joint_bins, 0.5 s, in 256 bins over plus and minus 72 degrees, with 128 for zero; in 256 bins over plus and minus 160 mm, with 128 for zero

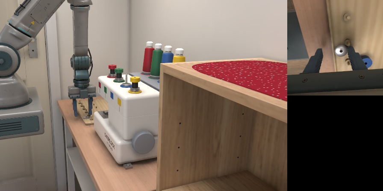R joints 2 35 23 143 -70 14 -3, 348 102 733, 0 0 -100, 100 0 0, 52. Torso joints 449. Camera 114 -1116 1160, 38 88 -27, 92 -39 2

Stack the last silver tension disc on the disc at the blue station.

136 128 135 126 136 133 118 120 128
